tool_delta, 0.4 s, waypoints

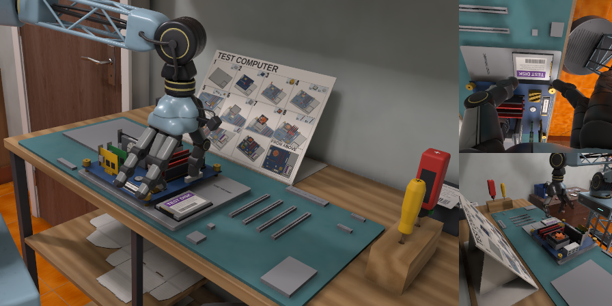R -77 415 847, 1 100 0, -65 1 -76, 68, tips 0 -47 176, 30 122 160, 0 44 178, -30 125 157. Base. Camera 514, 3 39 92, 100 -8 0

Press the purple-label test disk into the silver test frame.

R450526461500500499522t500488500i500503497m500512500r500500499 B500500500
